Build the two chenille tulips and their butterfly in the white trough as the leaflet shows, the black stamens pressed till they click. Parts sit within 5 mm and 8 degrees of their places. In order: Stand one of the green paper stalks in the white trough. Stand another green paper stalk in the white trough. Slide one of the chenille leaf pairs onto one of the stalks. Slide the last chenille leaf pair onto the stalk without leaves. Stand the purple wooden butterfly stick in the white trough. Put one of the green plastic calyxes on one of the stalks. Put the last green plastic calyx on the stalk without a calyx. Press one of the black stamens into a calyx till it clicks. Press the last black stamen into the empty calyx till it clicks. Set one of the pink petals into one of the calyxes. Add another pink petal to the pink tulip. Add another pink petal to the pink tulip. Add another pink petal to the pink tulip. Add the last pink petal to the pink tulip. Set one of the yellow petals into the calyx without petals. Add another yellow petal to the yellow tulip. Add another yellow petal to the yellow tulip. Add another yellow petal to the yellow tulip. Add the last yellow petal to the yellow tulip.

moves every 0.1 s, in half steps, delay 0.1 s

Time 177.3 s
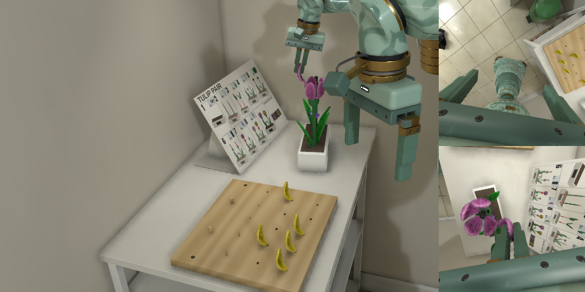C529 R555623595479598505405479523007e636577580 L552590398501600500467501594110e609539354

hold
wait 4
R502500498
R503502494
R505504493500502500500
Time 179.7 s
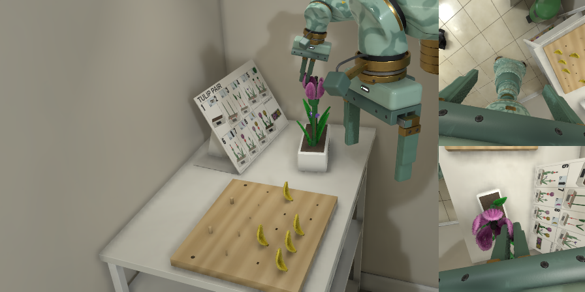C529 R558629590478597506407477528007e641579579 L552590398501600500467501594110e609539354

R502508502
R502508500
R500508498
R500506498
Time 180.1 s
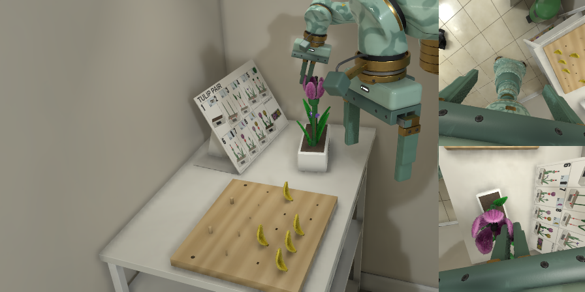C529 R558631590478597505407477528007e641581579 L552590398501600499467501594110e609539354

R500508500
R500508500
R500508500
R500508500
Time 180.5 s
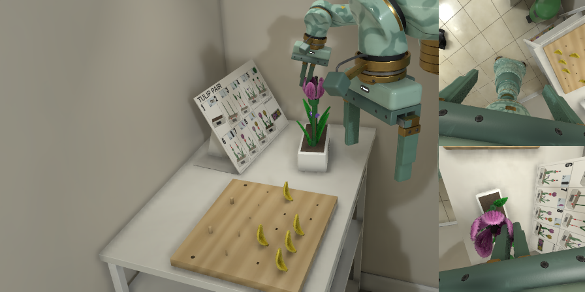C529 R558633590478597505407477528007e641582579 L552590398501600500467501594110e609539354

R500508500
hold
R502502500
R502500500
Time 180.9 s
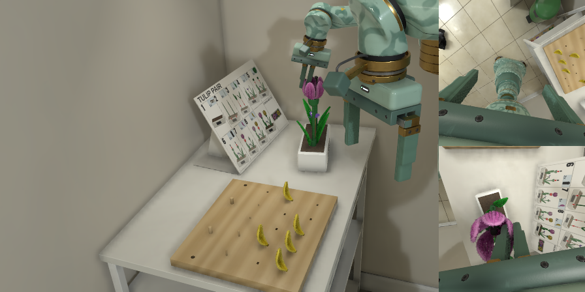C529 R558634590478597505407477528007e641582580 L552590398501600500467501594110e609539354

hold
R500500500
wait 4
R502500500
hold
R502500502
